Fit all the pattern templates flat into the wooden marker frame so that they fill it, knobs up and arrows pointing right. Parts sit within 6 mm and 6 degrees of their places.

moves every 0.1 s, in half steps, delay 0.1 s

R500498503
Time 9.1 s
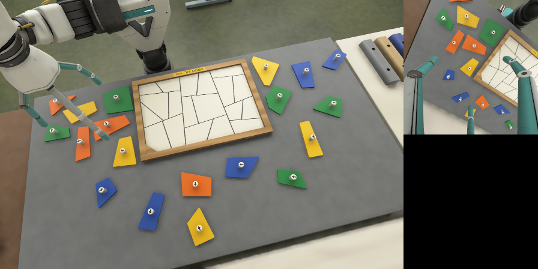C567 R419614315500600500596500530175t500404700i583548700m417548700e343581335

R502500501
Re493500503
R503500502e491492506
Re487482511
Re488476513
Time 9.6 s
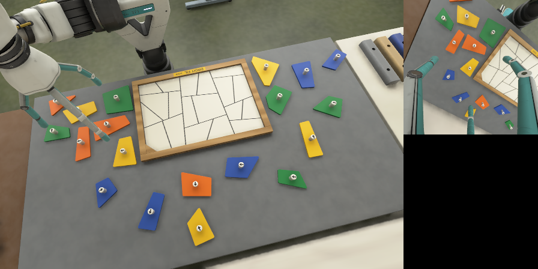C567 R419614315500600500596500530175t500404700i583548700m417548700e342579335

Re485476514
Re488476513
R502498501e486480512
R499496504e489486509
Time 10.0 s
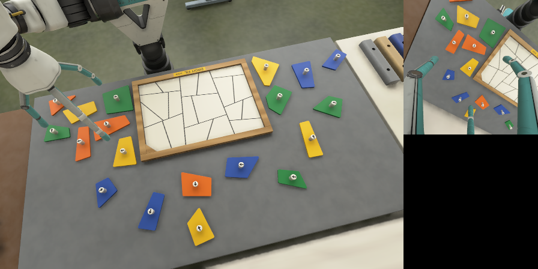C567 R419614315500600500596500530175t500404700i583548700m417548700e341574338

Re494492505
hold
hold
hold
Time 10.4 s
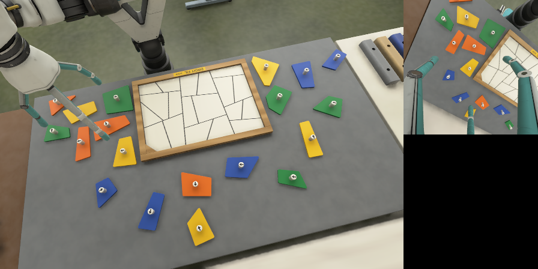C567 R419614315500600500596500530175t500404700i583548700m417548700e340573338

hold
hold
R496500495500496500500t500505500i495497500m505497500
R487506483500492500500t500511500i491495500m509495500e486500509
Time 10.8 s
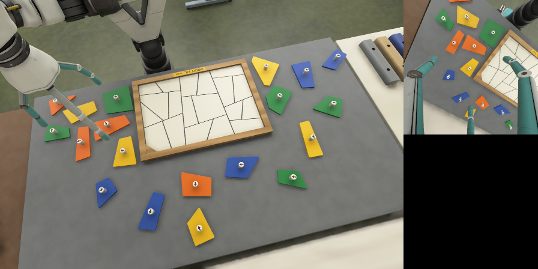C567 R419614315500600500595500530175t500405700i582547700m418547700e340573338

R471518459500482500500t500512500i490494500m510494500e475504514
R451528435498472499500t500511500i490495500m510495500e469512515
R436542411498462499500t500511500i490495500m510495500
R425556399498458499500t500511500i490495500m509495500
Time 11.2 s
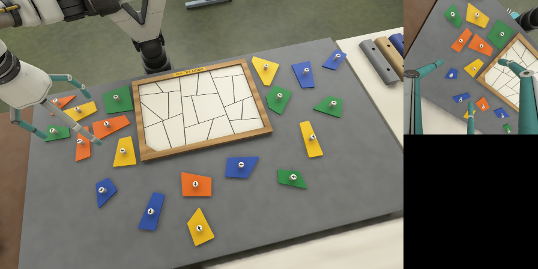C567 R412618305500600500590499543145t500421700i568540700m432540700e336575340

R421564391499454502500t500511500i491494500m509494500
R419564390499454502500t500511500i491494500m509494500
R419564390497452500500t500511500i491494500m510494500
R419564390497452500500t500511500i490494500m510495500
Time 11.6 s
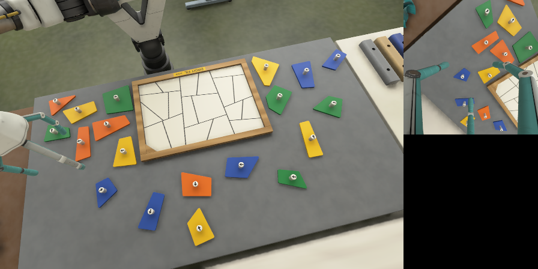C567 R398629286500600501575499566117t500436700i556532700m443532700e332582340

R418564389497452500500t500511500i490494500m510495500
R418564389496454502500t500511500i490494500m510494500
R421564388496454502500t500511500i490494500m510494500
R419564390497452500500t500512500i490494500m510494500
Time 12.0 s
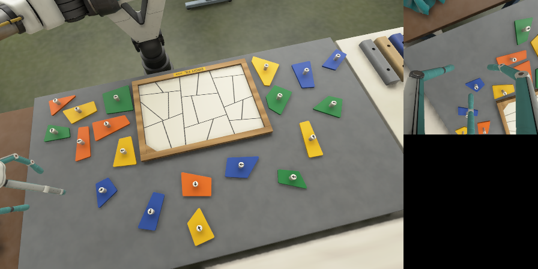C567 R384641266500600501554499584088t500450700i544525700m456525700e333588338

R422564389497452500500t500512500i490494500m510494500
R421562391497452500500t500512500i489494500m510494500
R426554397496456502500t500512500i489494500m511494500
R434544407496460502500t500513500i489494500m511494500
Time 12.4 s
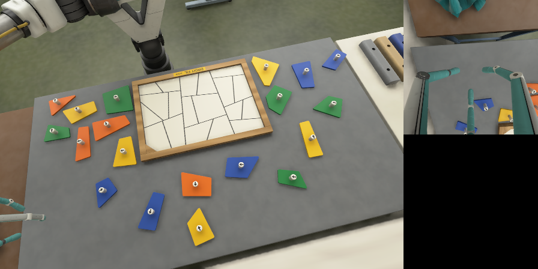C567 R370652247501600501529498596058t500466700i531518700m469518700e342592331

R452530433496470502500t500513500i489494500m511494500
R472516457494480501500t500506500i490495500m510494500
R487504481t500505500i495497500m505497500
R496498495t500503499i498499499m502498499
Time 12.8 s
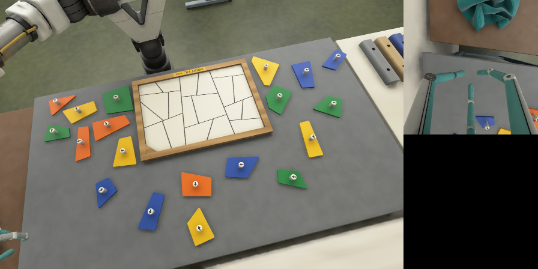C567 R363657238500600500515500599032t500477700i519511700m481511700e350594327

Rt500508498i493496498m507496498
R503496502500500500500t500501500i499500500m501499500
Rt500498501
hold
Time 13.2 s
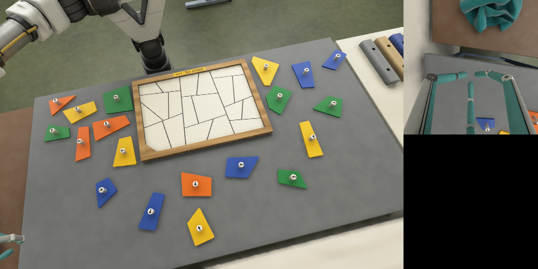C567 R362657237500600500515500599026t500481699i517510699m483510699e351594327

hold
hold
B500506502
B499517504
R505496506 B498531507
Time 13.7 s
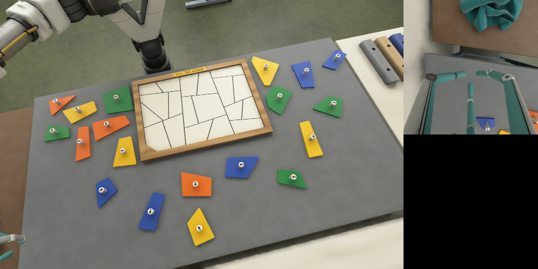C567 R364657237501600500515500599029t500479700i518511700m482510700e354594327

B497544510
B497554513
B496561515
R506496509 B496565516
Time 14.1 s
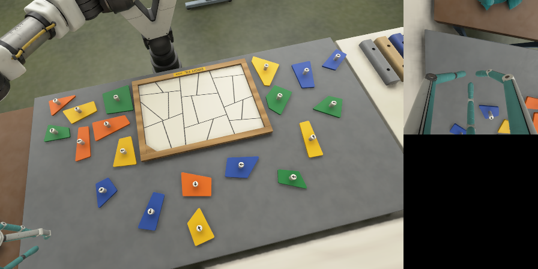C567 R388657242500600500512500599029t500479700i518511700m482510700e377593332

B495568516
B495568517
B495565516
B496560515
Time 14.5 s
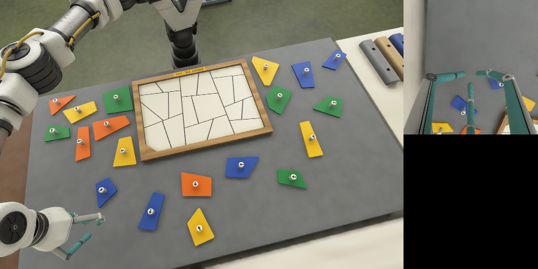C567 R424657251500600500507500600029t500479700i518511700m482510700e408594340

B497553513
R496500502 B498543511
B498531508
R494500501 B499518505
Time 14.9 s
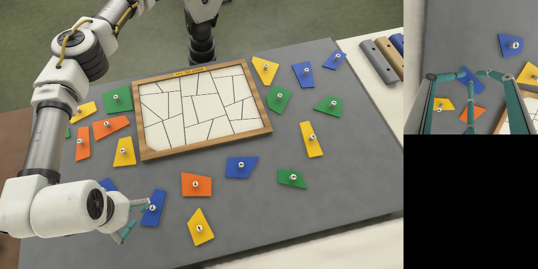C567 R450657258500600500504500600029t500479700i518511700m482510700e429594346

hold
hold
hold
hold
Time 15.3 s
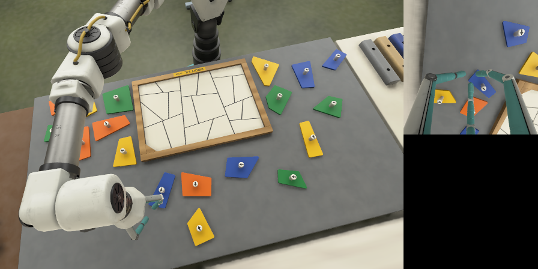C567 R453657259500600500503500600029t500479700i518511700m482510700e430594346

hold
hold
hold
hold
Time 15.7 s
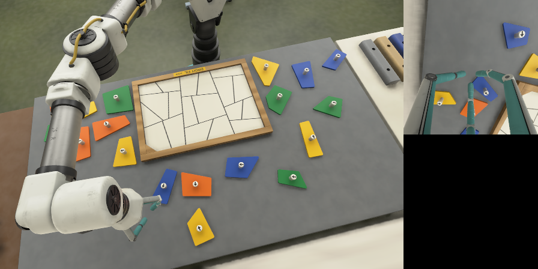C567 R453657259500600500503500600029t500479700i518511700m482510700e431594346

hold
R510500527500488500500
R522502551500474500500
R539510590500452500500
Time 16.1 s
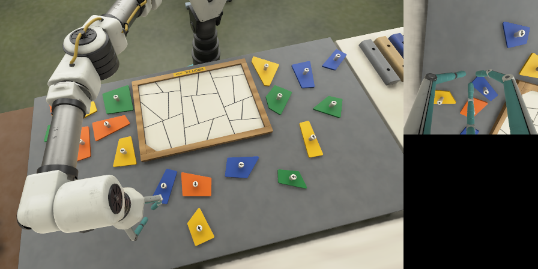C567 R454657261500600500500500600029t500479700i518511700m482510700e426594348

R548518614500440500500
R543522601500446500500
R530518568501466498500
R514508532503484500500
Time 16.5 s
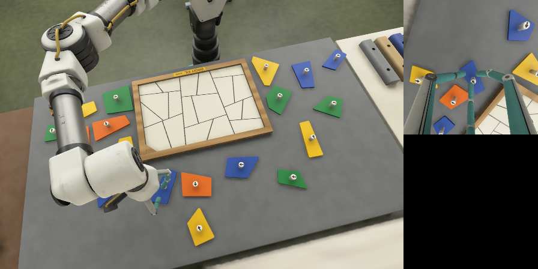C567 R461661276500600499470501595029t500479700i518511700m482510700e412596353

hold
R503498507
hold
hold
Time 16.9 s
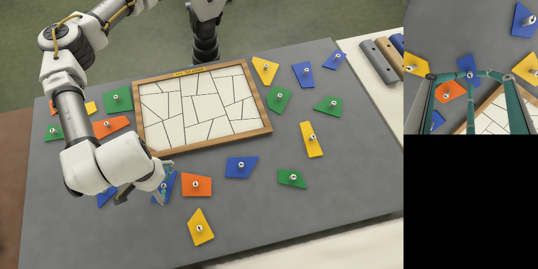C567 R462662279500600500466500594029t500479700i518511700m482510700e412596353

hold
hold
R502496504
R504494505
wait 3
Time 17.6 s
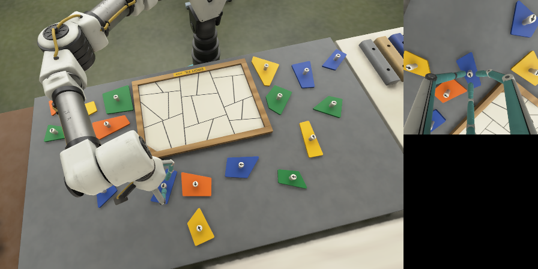C567 R462661279500600500466500594029t500479700i518511700m482510700e412596353

R500500503
R500514500
R500530497
R500538497
R500534500t500504500i498498500m503499500
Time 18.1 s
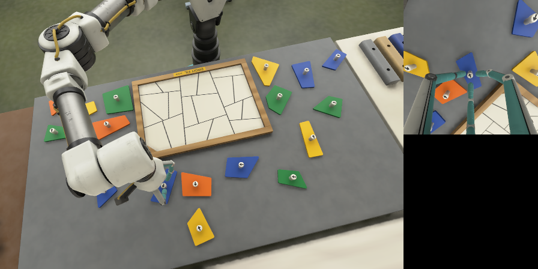C567 R462665279500600500466500594029t500479700i518511700m482510700e412598353

R500522503498500499500t500506500i496497500m505498500
R502512504t500506500i496497500
Rt500506500i496497500m504497500
Ri496498500m504497500
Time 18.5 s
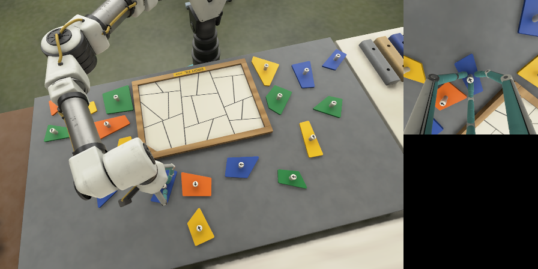C567 R462669278500600500466500594018t500485700i514508700m487508700e412599353

R500492503t500503499i496498499m503498499
R500486503t500507497i491495497m509495497
R500472503t500505498i494497498m506497498
R500460503
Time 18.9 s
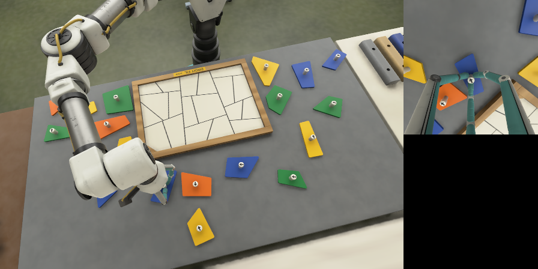C567 R462668278500600500466500594010t500489699i510506699m490506699e412599353

R500452503m505497498
R499454504m506496498
R502466504
R502476504
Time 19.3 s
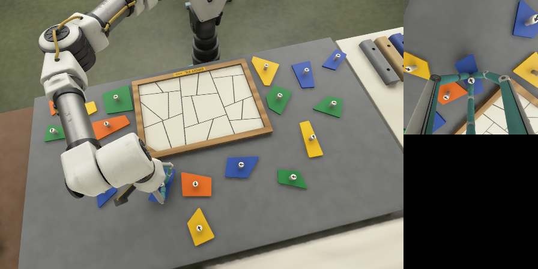C567 R462661278500600500466500594010t500489699i510506699m490506699e412596353

hold
Rt500504499i494497498
hold
hold
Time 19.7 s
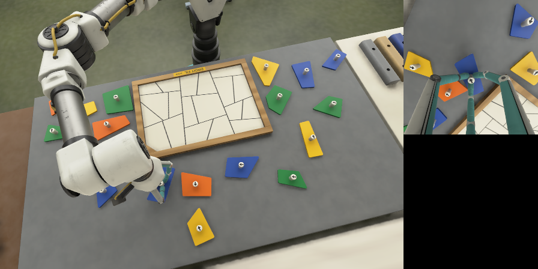C567 R462659278500600500466500594010t500489699i510506699m490506699e412596353

R510490510500504500500
R522482521500510500500t500505499m507496498
R551476542500522500500m507496497
R577476564500534500500i493496498m507495497e506490499
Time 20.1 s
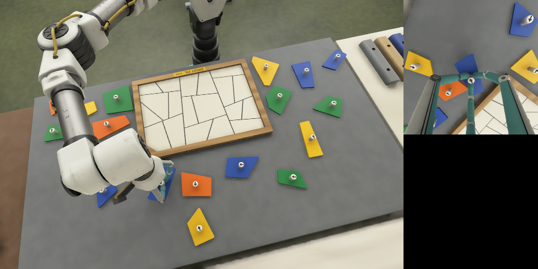C567 R464658280500600500469500595010t500489699i510506699m490506699e412595353

R603482582500546500500e514488495
R618488596500552500500t500505498i493496497m507495497
R625494603502556501500
R627498604503558500500
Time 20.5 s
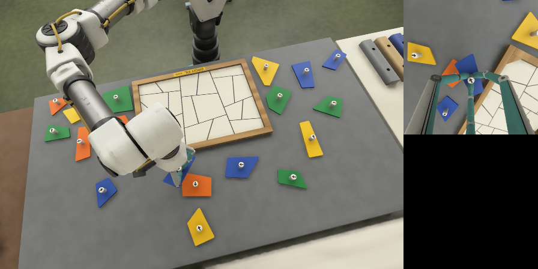C567 R481656293500600499495501600010t500489699i510506699m490506699e415593352

R627498604503558500500
R626498602501560498500e558490478
R628496603500558500500
R626496602501558498500
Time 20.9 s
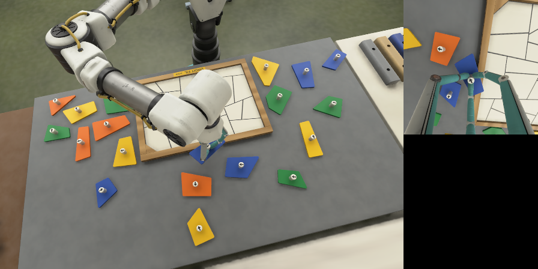C567 R503656310500600500529501596010t500489699i510506699m490506699e425591349

R624498602501558498500
R617500597501556498500
R599506582501546498500
R574514561502534501500
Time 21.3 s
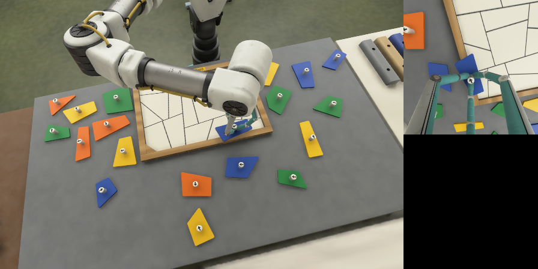C567 R524656327500600500558500581010t500489699i510505699m490506699e439589345

R543526536500520500500e532506493
R520532520500510500500e512508497
R507528507501504498500
R502518504
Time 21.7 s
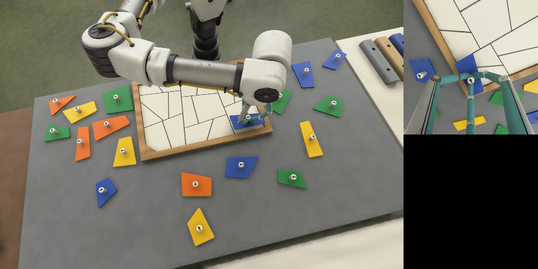C567 R531661333499600500568501573010t500489699i510505699m490506699e443590344

hold
hold
hold
R499504502497500498500
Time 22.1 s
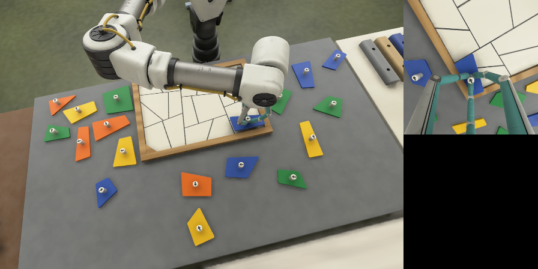C567 R531662333500600501568500573010t500489699i510505699m490506699e443591344

R498512503495502496500
R496516502
R498514503
R500512503
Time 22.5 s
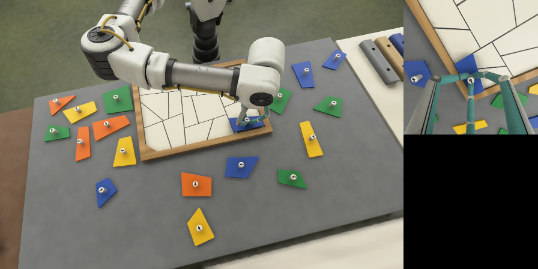C567 R531665333502600499569500573010t500489699i510505699m490506699e441592344

R503510502
R506508499
R507504497
R508500496
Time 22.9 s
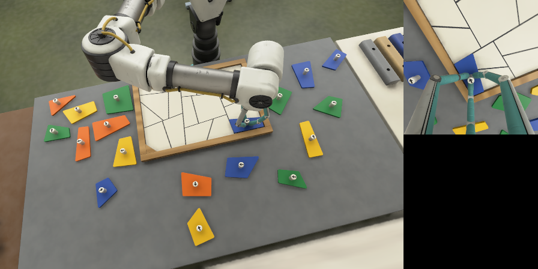C567 R531667332502600499569500573010t500489699i510505699m490506699e442593344

Rt500504499i495498499m506497498
R503500500t500501500i498499500m502499500
R502500501t500499500i501500500m499500500
Rt500499500i501500500m498500500
Rt500498500i501501500m498501500
Rt500497500i502501500m498501500
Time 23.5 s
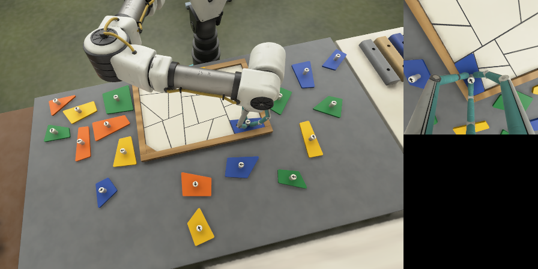C567 R532667332502600499569500573013t500488699i512506699m488506699e443593344

Rt500493500i505503500m495503500
Rt500493500i508505500m495503500
Rt500494500i508506500
Rt500496500i507505500
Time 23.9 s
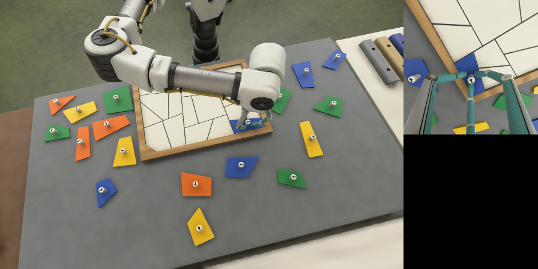C567 R532667332502600499569500573027t500480699i518510699m483509699e443593344

R500488503t500497500i504503501m499501500
R500472503m499501500
R504452505500498500500t500501500i498499501
R510442510500496500500i498499499m502499499
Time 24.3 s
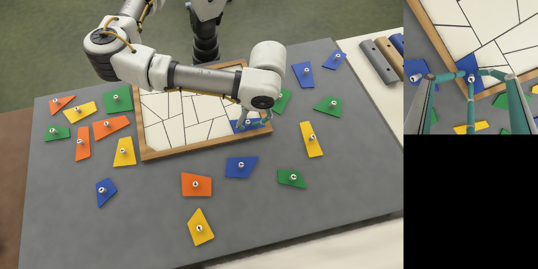C567 R532664332501600499569500573033t500478699i522513700m482510699e443591344

R527450524500488500500t500506499i493495498m508495498
R549468545499478502500t500500501i499499500m501500500
R572488567499466502500t500503499i494497499m504498499
R592496584499458502500t500498500i501501501m495503501
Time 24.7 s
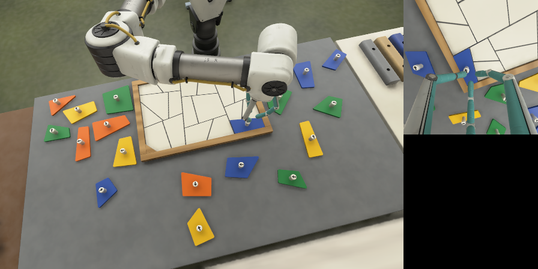C567 R539657338501600499560500580024t500481699i517510699m486508699e449588344

R601500593500452503500t500499500m496502501
R604500598502450501500
R596508589502454501500e600500508
R582516577502460501500
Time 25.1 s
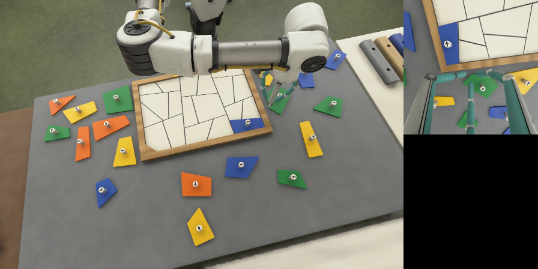C567 R556658353500600499535501594028t500480699i518510699m482510699e468588344

R559520555500472500500
R534520535500484500500
R515514516
hold
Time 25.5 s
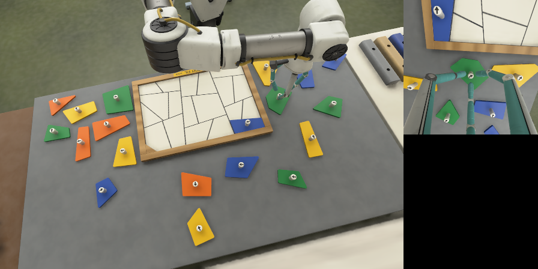C567 R564661360500600499523501597028t500480699i518510699m482510699e476589346

R500500503501498498500
hold
hold
hold
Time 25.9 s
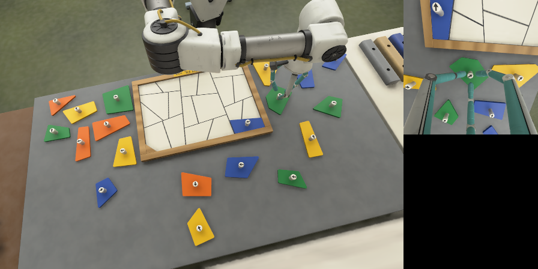C567 R564662360500600500522500597028t500480699i518510699m482510699e476589345

hold
hold
R500500503
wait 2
R502516501499500502500
R502530501
R502540501
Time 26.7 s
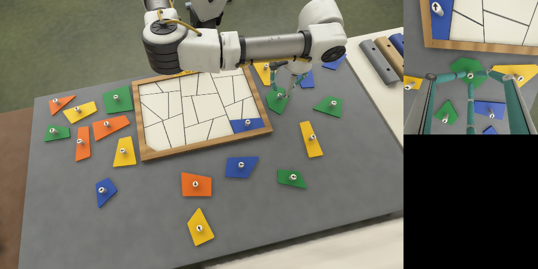C567 R564663360500600500522500597028t500480699i518510699m482510699e476590345

R502534501t500502500i498499500m502499500
R500522503t500505500i493496500m504497500
Ri492495500
R500504503t500505500i496498500m504498500
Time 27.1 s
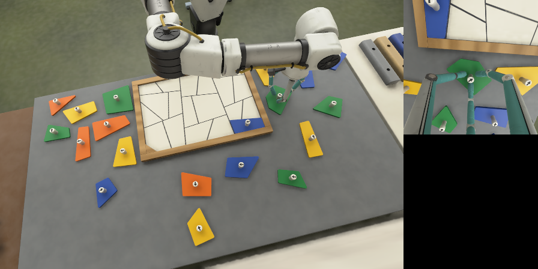C567 R564669360500600500522500597021t500483699i514508699m485509699e476593345

Rt500505500i497498500m504498500
R500496503t500501500i499499500m501500500
R500488503t500504499i493496498m506496498
R500474503t500505498i491495497m508495497
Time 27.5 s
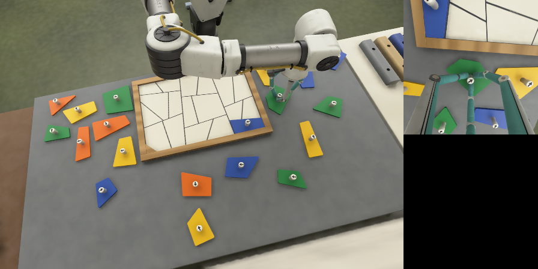C567 R564669360500600500522500597013t500487699i510506699m488507700e476593345

R502462504t500506498
R502454504
R502454504
R502464501
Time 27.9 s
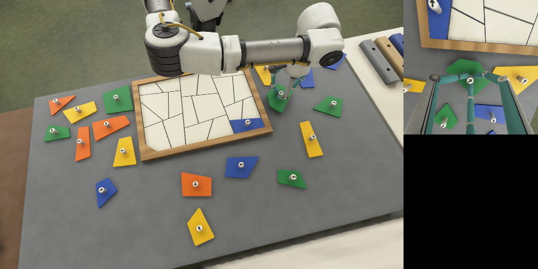C567 R564663360500600500522500597010t500488699i508505699m489506699e476590345

R500478503
hold
hold
hold
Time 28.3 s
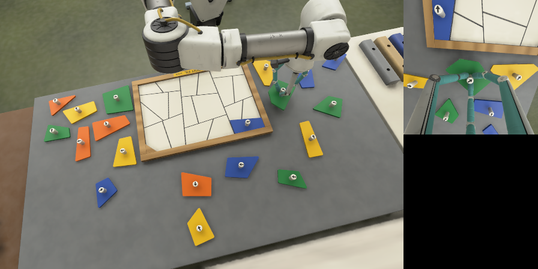C567 R564660360500600500522500597010t500488699i508505699m489506699e476589346

R491488499500498500500
R477482494500496500500
R447474484500488500500
R417474475500482500500
R390480465500474500500
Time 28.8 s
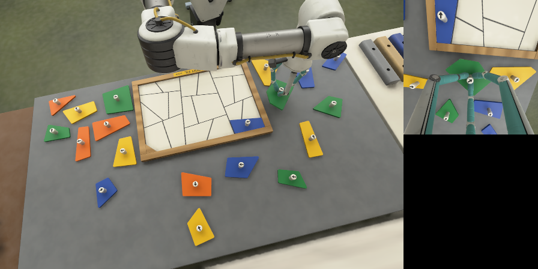C567 R559657358500600500519500598010t500488699i508505699m489506699e469587345

R372490459500470500500
R364496456499468502500e361508501
R361498456499468502500
R363496457500468503500
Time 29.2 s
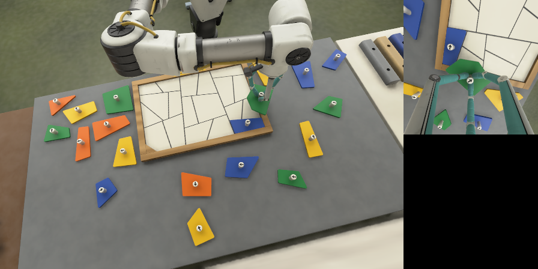C567 R537656351500600499501501600010t500488699i508505699m489506699e445589344

R363498457502468501500
R364498456500468503500
R362498455499470502500
R363496457499470502500
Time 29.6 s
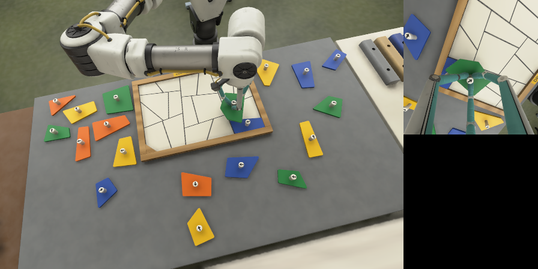C567 R513656343500600500482500598010t500488699i508505699m489506699e422592349

R363496457499468502500e377518557
R363496457502468501500
R364496456500468503500
R362498455500468503500
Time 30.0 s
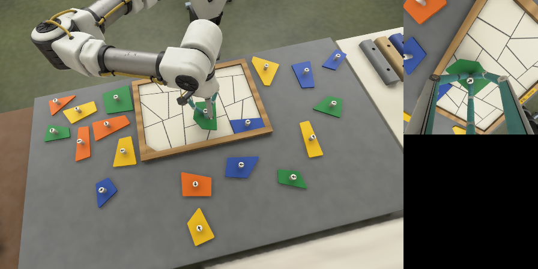C567 R489656335501600500465500594010t500488699i508505699m489506699e402596359

R364498456499468502500i494495497
R366498457499468502500
R372498462500470500500
R393506467499476502500
